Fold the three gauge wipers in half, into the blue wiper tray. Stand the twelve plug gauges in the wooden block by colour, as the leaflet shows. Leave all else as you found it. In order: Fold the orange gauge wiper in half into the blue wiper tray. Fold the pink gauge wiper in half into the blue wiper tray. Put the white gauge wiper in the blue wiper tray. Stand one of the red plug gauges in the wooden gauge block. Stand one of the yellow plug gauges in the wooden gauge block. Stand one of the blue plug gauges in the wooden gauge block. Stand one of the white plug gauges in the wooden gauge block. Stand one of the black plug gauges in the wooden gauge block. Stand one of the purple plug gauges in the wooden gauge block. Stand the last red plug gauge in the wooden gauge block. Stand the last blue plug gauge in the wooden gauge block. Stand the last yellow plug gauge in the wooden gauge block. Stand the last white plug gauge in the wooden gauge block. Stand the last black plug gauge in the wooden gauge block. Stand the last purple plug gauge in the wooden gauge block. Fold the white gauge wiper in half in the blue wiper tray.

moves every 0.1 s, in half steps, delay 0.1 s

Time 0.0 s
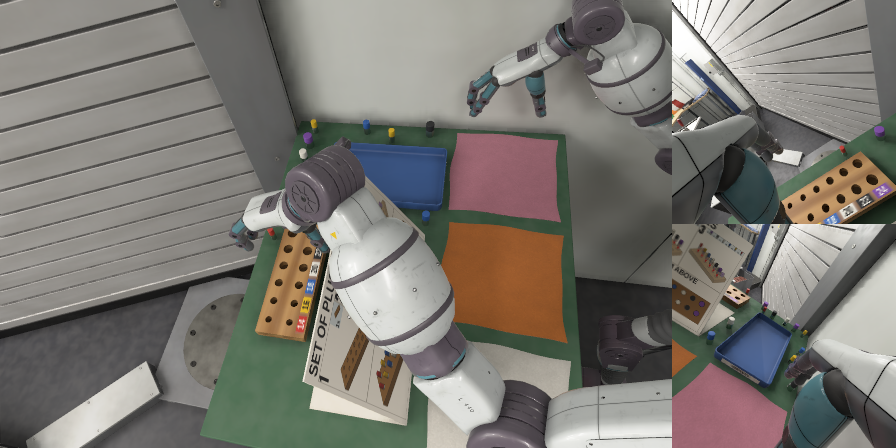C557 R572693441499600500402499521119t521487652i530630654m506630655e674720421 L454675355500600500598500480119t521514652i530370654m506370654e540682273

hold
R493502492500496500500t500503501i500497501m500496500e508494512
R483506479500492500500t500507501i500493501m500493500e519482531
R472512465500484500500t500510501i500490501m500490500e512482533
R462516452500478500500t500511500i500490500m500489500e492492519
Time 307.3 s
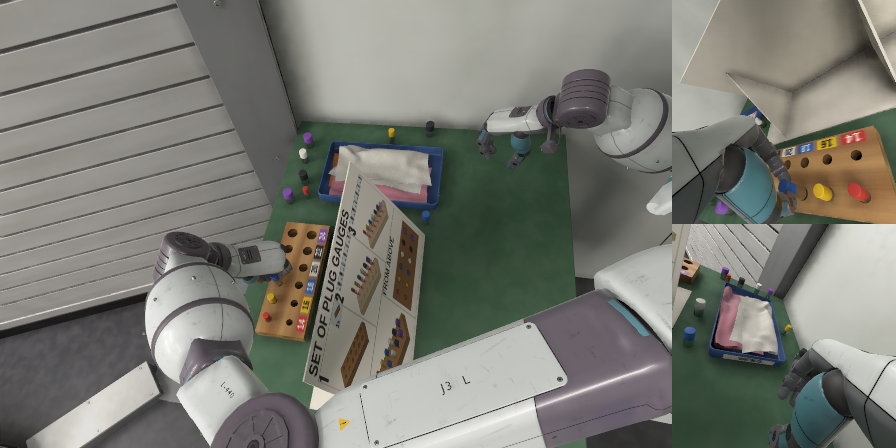C557 R569714424500600500426500567036t521529654i530586654m506586655e690712396 L436719361494597524406503466002t522459652i526428655m509445578e471623260

L500502500
L500502500
hold
L500502500t505478493
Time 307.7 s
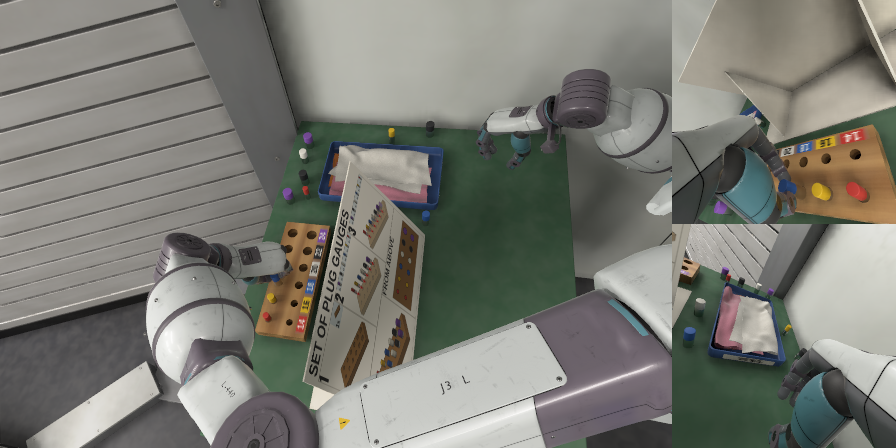C557 R569714424500600500426500567036t521529654i530586654m506586654e690712396 L436719361494597524406503466002t522459652i526428655m509445578e471623260

L500504500
hold
L500504500
L500506500
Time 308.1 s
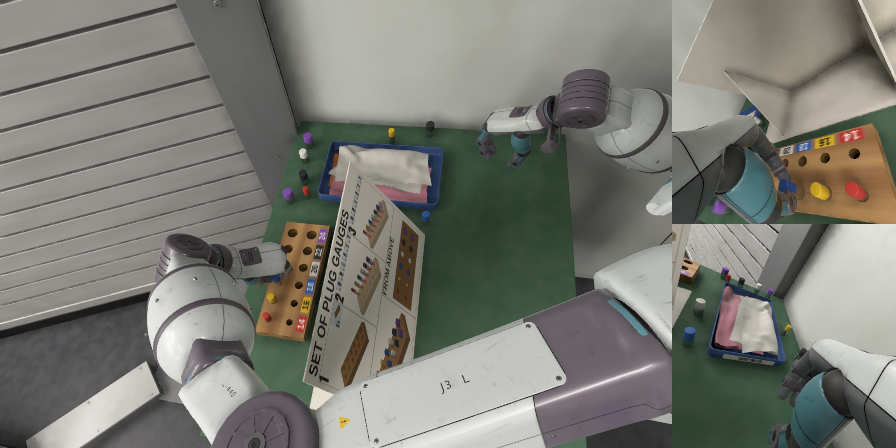C557 R569714424500600500426500567036t521529654i530586654m506586654e690712396 L436720361494597524406503466002t523459652i526427655m509445578e471624260

L500510500
L500510500
L500508500
L500508500
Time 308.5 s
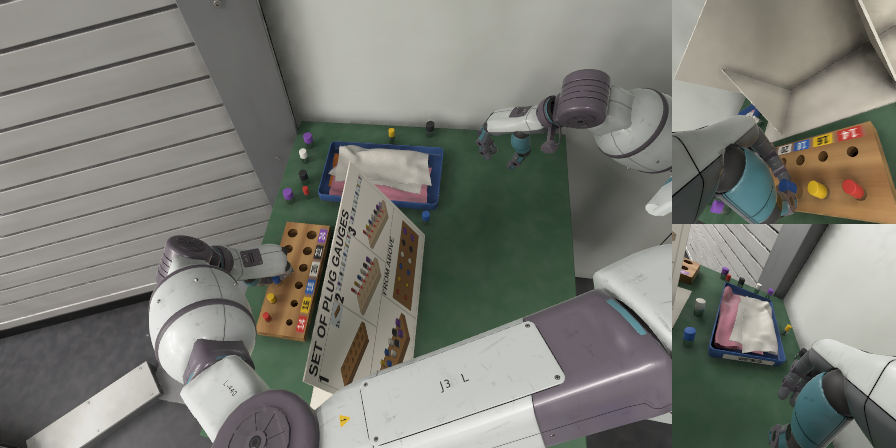C557 R569714424500600500426500567036t521529654i530586654m506586654e690712396 L436722361494597524406503466002t523459652i526427655m509445578e471624260

L500506500
L501506498
L500504500
L500504500
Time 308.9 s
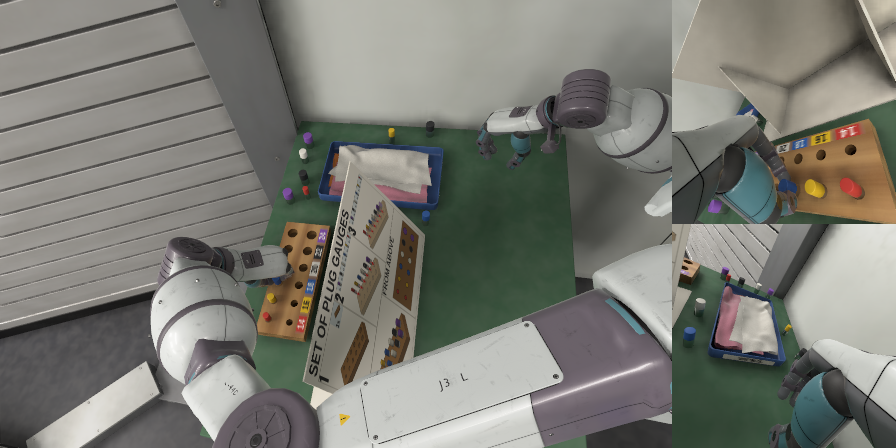C557 R569714424500600500426500567036t521529654i530586654m506586654e690712396 L436723361494597524406503466002t523459652i526427655m509445578e471625261

L500504500
hold
L500500500
hold
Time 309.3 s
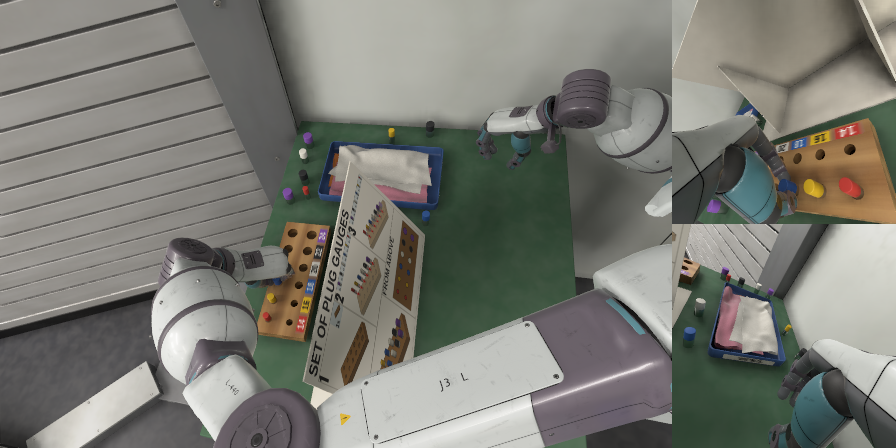C557 R569714424500600500426500567036t521529654i530586654m506586654e690712396 L436723361494597524406503466002t523459652i526427655m509445578e471625261

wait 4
Lt504482494i502519493
Lt501492498i500508498
Lt500501500i500499500
hold
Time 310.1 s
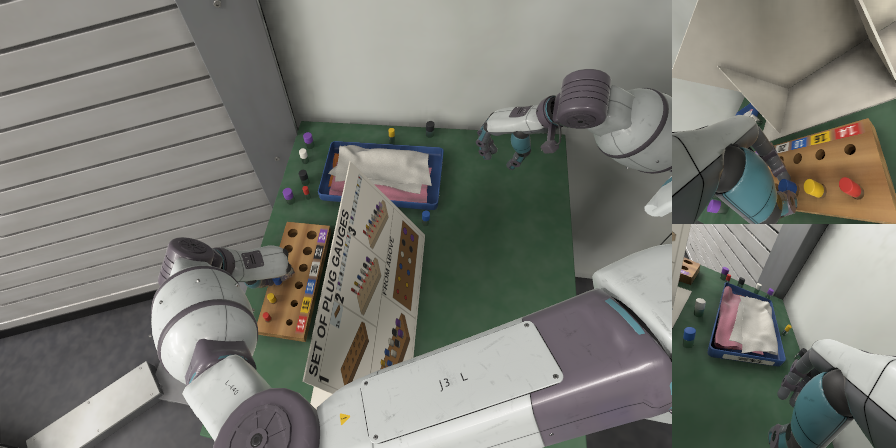C557 R569714424500600500426500567036t521529654i530586654m506586654e690712396 L436723361494597524406503466003t524459653i525427655m509445578e471625261

Lt500501500
Li500500499
Lt500502500i500498500
Lt500506500i499493500m500501503
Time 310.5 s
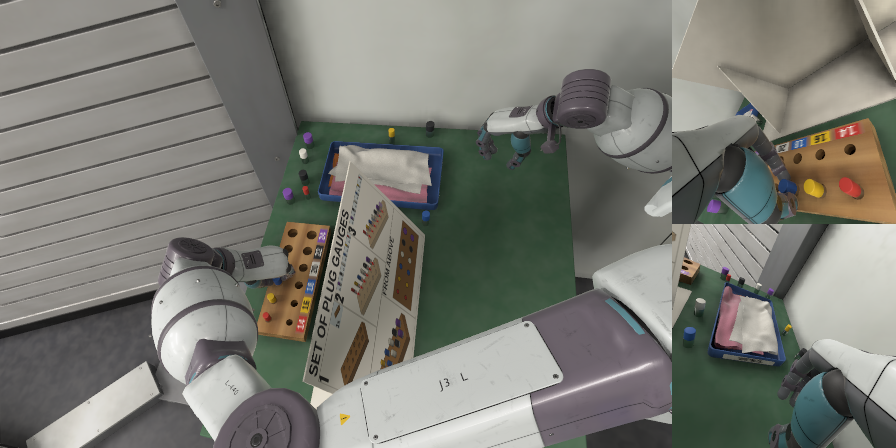C557 R569714424500600500426500567036t521529654i530586654m506586654e690712396 L436723361494597524406503466006t523461653i525425655m509445578e471625261

Lt499507500i498492500m500501507
Lt499504500i498495500m500500507
Lt499500500m500500508
Lm500500507
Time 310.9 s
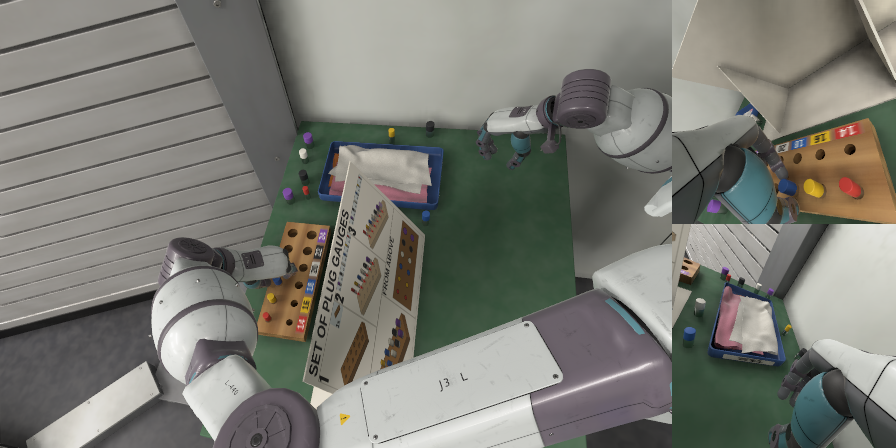C557 R569714424500600500426500567036t521529654i530586654m506586654e690712396 L436723361494597524406503466015t522467653i524418655m509446584e471625261

L500498500m500500506
L500494500
L500486500
L500476500
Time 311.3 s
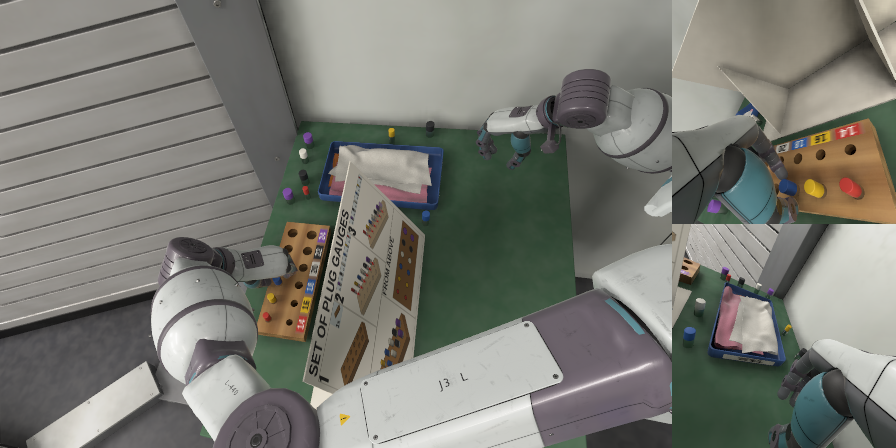C557 R569714424500600500426500567036t521529654i530586654m506586654e690712396 L436723361494597524406503466014t522466653i523418655m509446592e471625260

L500468500m499500501
L501466498
L501472498
L500484500
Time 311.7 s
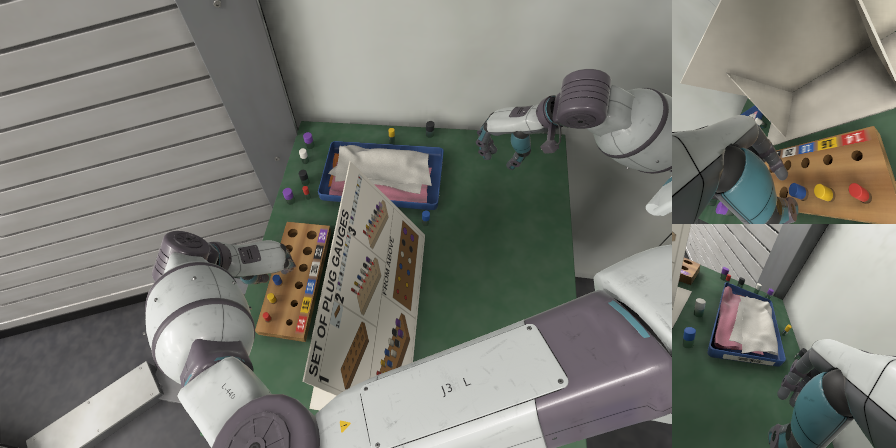C557 R569714424500600500426500567036t521529654i530586654m506586654e690712396 L436717361494597524406503466014t522466653i523418655m508446593e471623259

L499494502
hold
hold
L504494514t499502501i499499500
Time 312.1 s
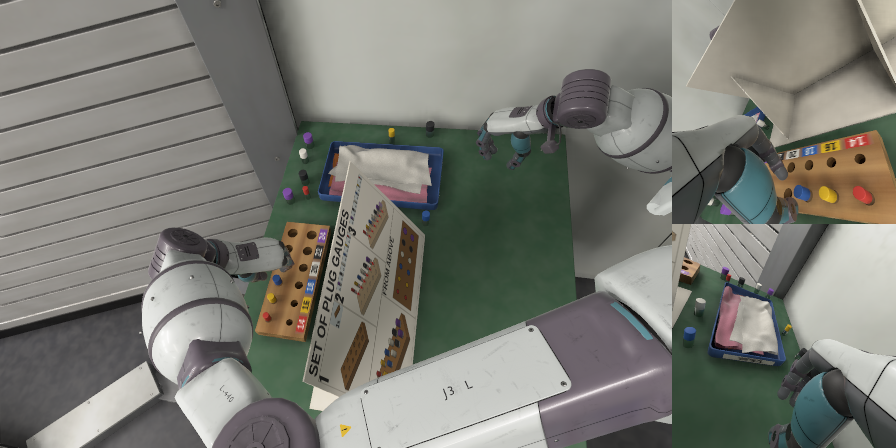C557 R569714424500600500426500567036t521529654i530586654m506586654e690712396 L436715361494597524406503465014t522466653i523418655m508446593e471622258

L508486532
L512484553
L514486565i500499500e490500541
L517490578500498500500e487502551
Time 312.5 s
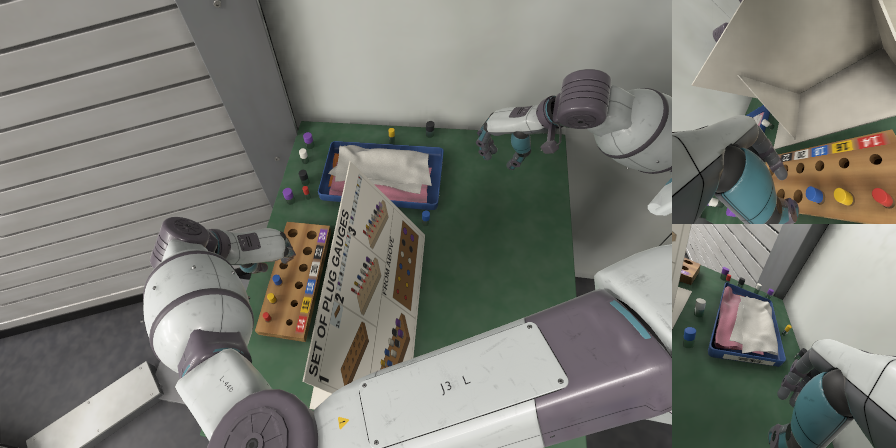C557 R569714424500600500426500567036t521529654i530586654m506586654e690712396 L438712369494597524406503466016t521468654i523417655m508446593e470623264

L517490585e488504557
L520498587499498502500
L517496591500498503500
L516498589502496501500
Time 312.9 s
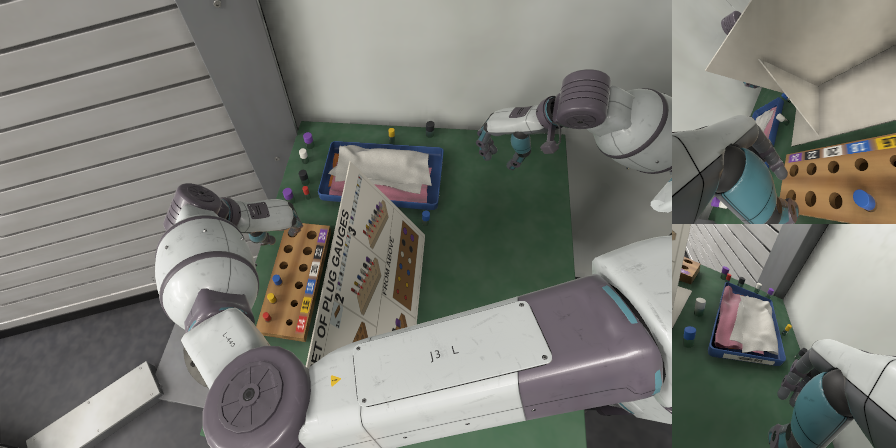C557 R569714424500600500426500567036t521529654i530586654m506586654e689712396 L441711386493597523407502464016t521468654i523416655m508445593e467624277

L517500588502496501500e497508564
L515500586500496503500e496504566
L516498589500496503500e499504568
L517502588500496503500e501510570
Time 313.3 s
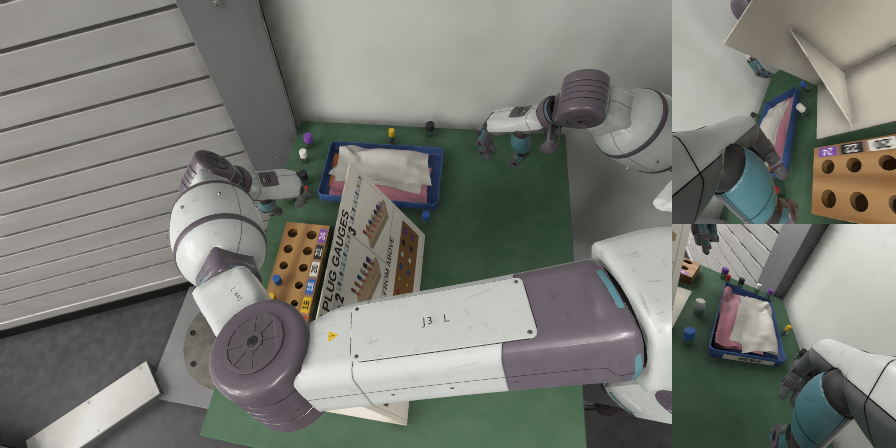C557 R568714424500600501426500567036t521529654i530586654m506586654e689712396 L444710402492597524407502462016t521468654i523416655m508445593e467626288

L516496589e505506571
L513498587502496501500e507506575
L511502588502496501500e510508577
L507504590e514508582
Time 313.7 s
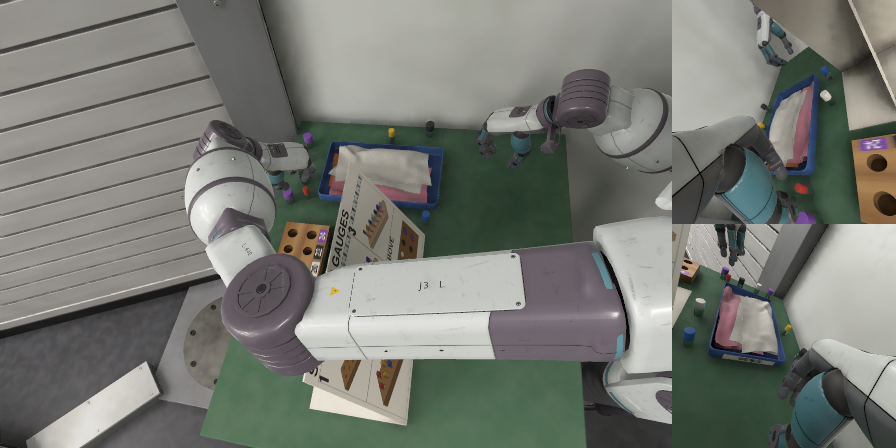C557 R569714424501600500426500567036t521529654i530586654m506586654e689712396 L447711423491597523409501459016t521468654i523416655m508445593e468628307

L506508589500498503500e519510589
L503512589e525512591
L500514587500498503500e530512593
L499524576e535516591
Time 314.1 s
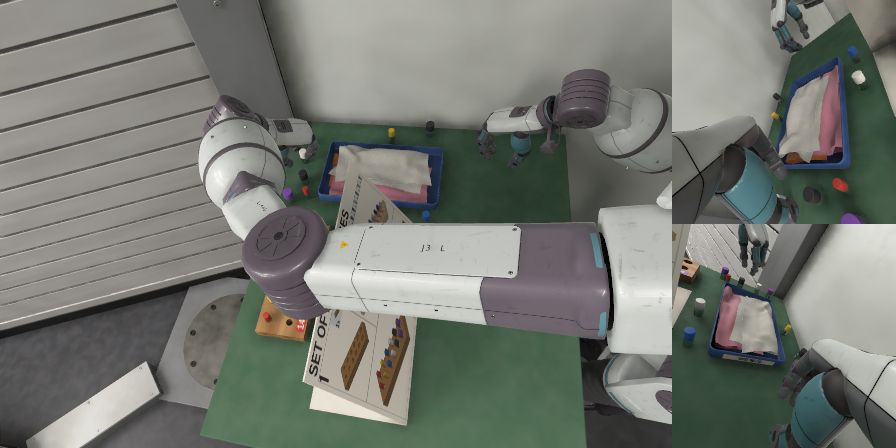C557 R568714424500600500426500567036t521529654i530586654m506586654e689712396 L448712442490597523409501458016t521468654i523416655m508445593e473631328

L496524563e535516579
L495526542e529514556
L498528522e519514533
L498516506e510508510
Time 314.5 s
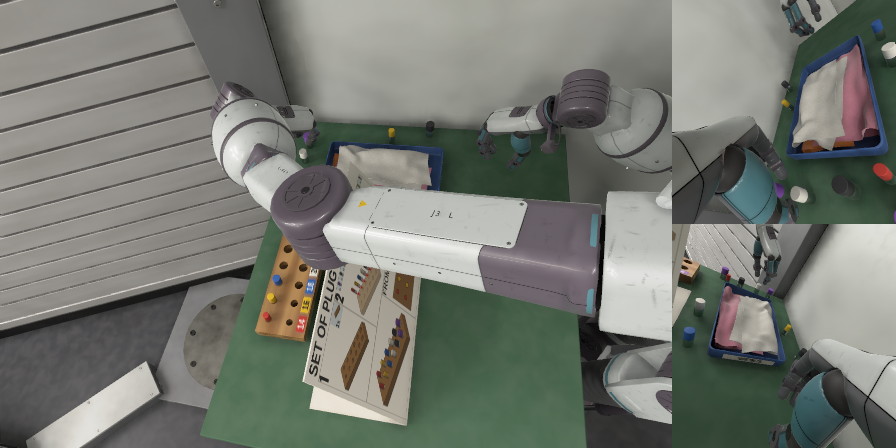C557 R569714424501600500426500567036t521529654i530586654m506586654e689712396 L448718453490597523409501458016t521468654i523416655m508445593e479634341

Le503502500
hold
L500502500
hold
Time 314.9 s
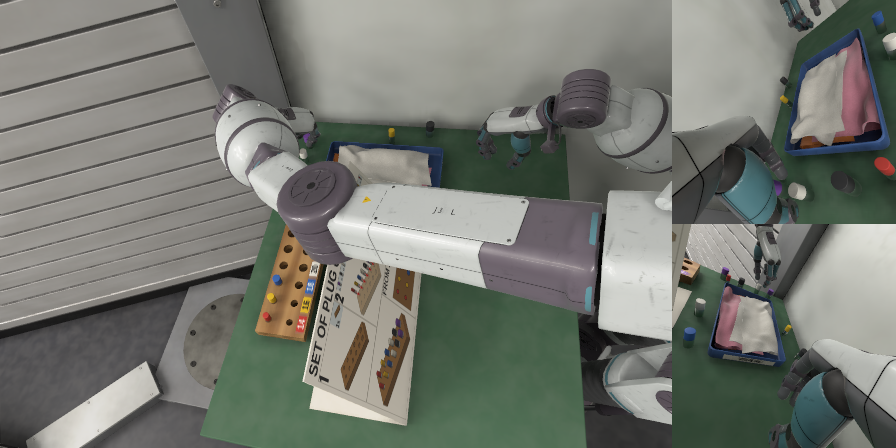C557 R569714424500600500426500567036t521529654i530586654m506586654e689712396 L448719453490597523409500458016t521468654i523416655m508445593e480634341

hold
hold
L503504500502498501500
L503508500
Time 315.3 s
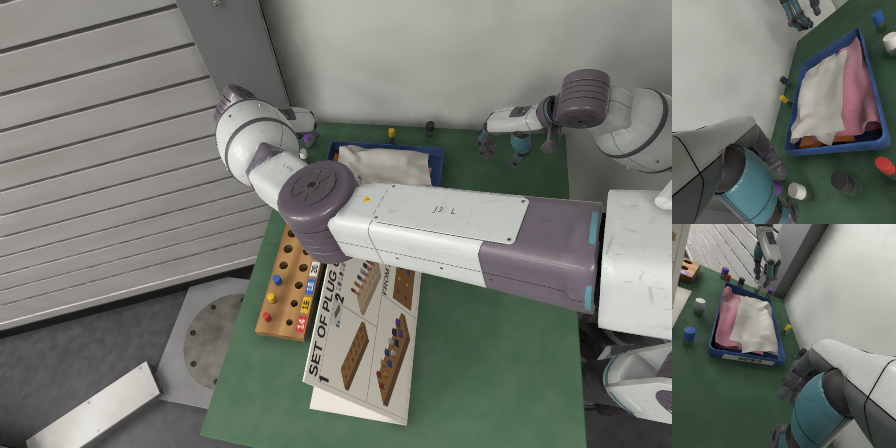C557 R569714424500600500426500567036t521529654i530586654m506586654e689712396 L448719454489597523409500458016t521468654i523416655m508445593e479634341

L503512500
L500512500
L500514500
L500512500
